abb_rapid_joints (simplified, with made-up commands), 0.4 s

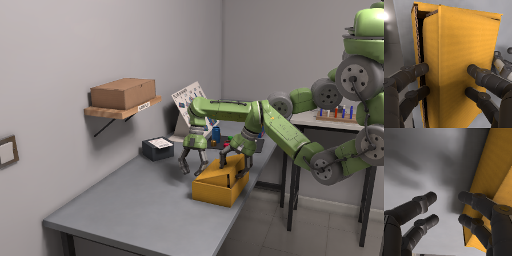R joints -12 39 21 32 53 -108 -140, 646 4 928, 0 32 -95, -99 -10 -3, 28, tips 18 -22 147, 18 22 147, -18 23 147, -18 -22 147. L joints -32 -24 61 77 26 -115 -114, 484 4 968, 40 -1 -92, 92 -2 40, 51, tips 18 33 147, 18 -34 147, -18 -34 147, -18 33 146. Torso joints 784. Base. Camera 139 1155 1525, 38 -87 -31, -92 -40 -2
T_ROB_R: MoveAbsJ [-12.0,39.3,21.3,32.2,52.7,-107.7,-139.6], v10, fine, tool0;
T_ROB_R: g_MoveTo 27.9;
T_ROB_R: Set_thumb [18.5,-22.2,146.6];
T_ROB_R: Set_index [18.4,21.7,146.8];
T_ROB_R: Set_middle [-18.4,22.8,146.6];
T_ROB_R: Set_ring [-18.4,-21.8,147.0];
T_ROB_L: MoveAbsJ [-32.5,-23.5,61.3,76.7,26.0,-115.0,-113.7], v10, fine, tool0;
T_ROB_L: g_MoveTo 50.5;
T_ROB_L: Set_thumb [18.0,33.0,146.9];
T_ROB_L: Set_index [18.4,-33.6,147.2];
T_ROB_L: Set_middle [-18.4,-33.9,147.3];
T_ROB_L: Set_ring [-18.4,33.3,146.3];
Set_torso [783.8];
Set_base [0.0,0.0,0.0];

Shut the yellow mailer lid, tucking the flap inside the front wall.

T_ROB_R: MoveAbsJ [-12.1,38.9,21.6,32.5,52.8,-107.8,-139.4], v10, fine, tool0;
T_ROB_R: g_MoveTo 31.1;
T_ROB_R: Set_thumb [18.5,-22.1,146.6];
T_ROB_R: Set_index [18.4,24.6,147.1];
T_ROB_R: Set_middle [-18.4,24.1,147.2];
T_ROB_R: Set_ring [-18.4,-21.7,147.0];
T_ROB_L: MoveAbsJ [-27.9,-14.7,67.0,58.2,45.0,-131.6,-106.5], v200, fine, tool0;
T_ROB_L: g_MoveTo 32.0;
T_ROB_L: Set_thumb [18.0,24.8,145.9];
T_ROB_L: Set_index [18.4,-22.9,145.2];
T_ROB_L: Set_middle [-18.4,-22.9,145.3];
T_ROB_L: Set_ring [-18.4,22.1,145.3];
Set_base [0.1,-0.2,0.0];
